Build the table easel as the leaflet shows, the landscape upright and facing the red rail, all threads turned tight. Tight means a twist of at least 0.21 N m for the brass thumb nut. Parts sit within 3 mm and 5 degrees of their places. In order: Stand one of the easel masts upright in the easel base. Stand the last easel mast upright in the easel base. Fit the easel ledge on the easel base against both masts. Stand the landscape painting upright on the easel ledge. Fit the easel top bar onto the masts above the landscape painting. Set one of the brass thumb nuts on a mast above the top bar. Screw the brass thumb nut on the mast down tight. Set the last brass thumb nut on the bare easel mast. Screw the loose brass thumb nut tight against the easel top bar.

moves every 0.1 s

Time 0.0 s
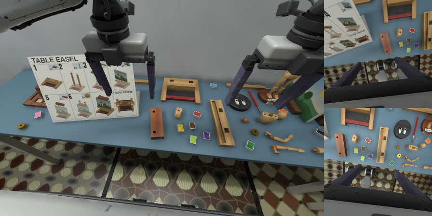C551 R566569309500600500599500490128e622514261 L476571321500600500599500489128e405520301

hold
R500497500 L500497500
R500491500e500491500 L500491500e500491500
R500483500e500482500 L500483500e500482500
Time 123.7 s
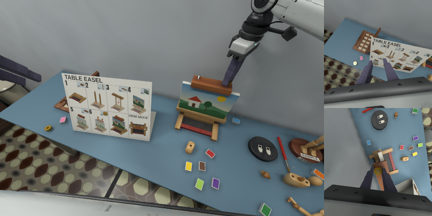C551 R568584352500600500427500432030e600526285 L397564331505588548598486516040e371562256

hold
hold
R500500500500496500500
R500500500500476500500e500497500
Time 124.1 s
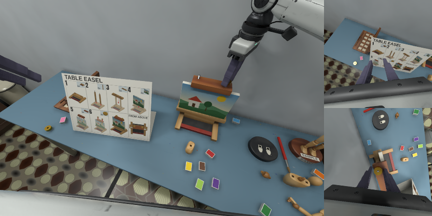C551 R568584352500600500432500426041e601526285 L397564331505588547598486516040e371562256

R500500500500456500500
R500500500500448500500
R500501499499446500500
R500500500499445500500e498499501
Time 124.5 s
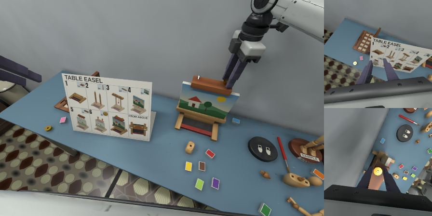C551 R568585352500600500505500400041e600527285 L397564331505588548598486516040e371562256

R500500500500445500500
R500499500500446500500
R501500500500446500500
R500500500500445500500e500499500
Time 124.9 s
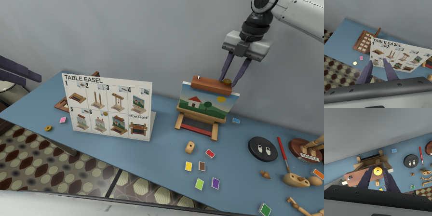C551 R568584352500600500578500437041e601527285 L397564331505588548598486516040e371562256

R500500500500445500500
R500500500500446500500
R500500500500446500500e501499499
R500500500499445500500
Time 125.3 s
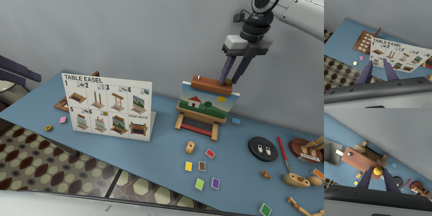C551 R568584352500600500599500516041e601527285 L397564331505588547598486516040e370562256

R500500500500445500500
R499501500500446500500
R500500500500446500500e499499501
R500499500500446500500
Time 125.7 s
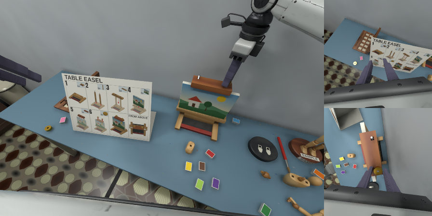C551 R568584352500600500554500584041e600527285 L397564331505588548598486516040e371562256

R500499500500446500500
R500500500500445500500e500500500
R500500500500449500500
R500500500500469500500
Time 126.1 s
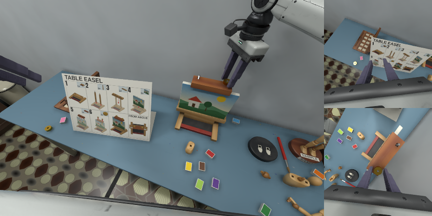C551 R568584352500600500481500598041e600528285 L397564331505588548598486516040e371562256

R500501500500489500500
hold
R501500500501501500460
hold
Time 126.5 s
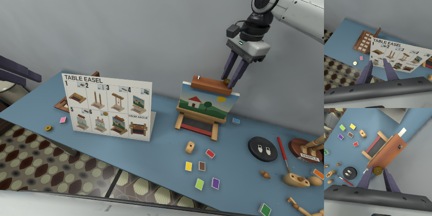C551 R569584352500600500477500597041e601528285 L397564331505588548598486516040e371562256

R500500500500500500500
hold
R499500500500504500500
R500500500500523500500
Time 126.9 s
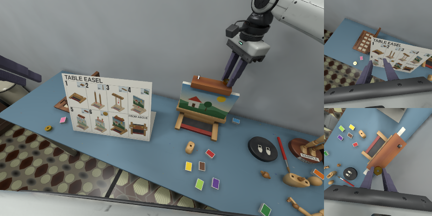C551 R568584352500600500484500599030e601528285 L397564331505588548598486516040e371562256

R500500500500544500500e499498501
R500500500500553500500
R500500500500554500500
R500500500500554500500e500497499
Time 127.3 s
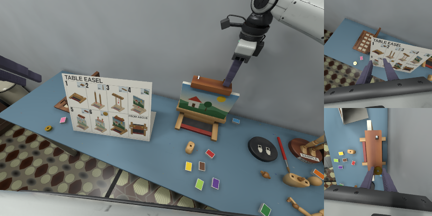C551 R568584352500600500560500580030e601528285 L397564331505588548598486516040e371562256

R500500500500555500500
R500500500500555500500
R500500500500555500500
R500500500500555500500e499498501
